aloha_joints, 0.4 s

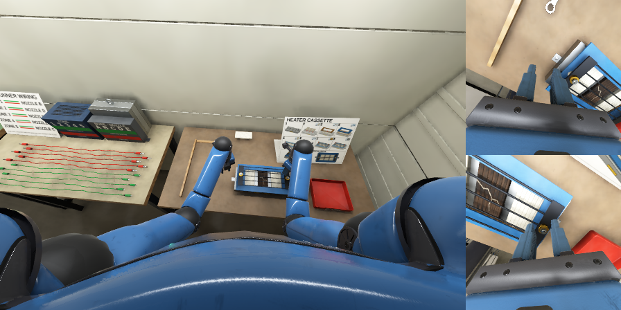R joints 17 6 101 0 -107 132, 454 -330 129, 0 0 -100, 51 -86 0, 28. L joints -27 16 90 0 -107 -137, 482 10 142, 0 0 -100, 28 -96 0, 28. Torso joints 845. Base. Camera 99 -5 897, 53 -4 -85, -7 -100 0
[-0.473, 0.284, 1.574, -0.002, -1.862, -2.384, 0.29, 0.297, 0.108, 1.769, 0.001, -1.874, 2.307, 0.30, 0.845, 0.000, 0.000, 0.000]

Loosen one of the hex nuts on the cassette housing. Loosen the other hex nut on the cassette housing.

[-0.608, 0.370, 1.418, 0.003, -1.790, -2.840, 0.29, 0.326, 0.076, 1.809, -0.001, -1.889, 2.827, 0.30, 0.845, 0.000, 0.000, 0.000]
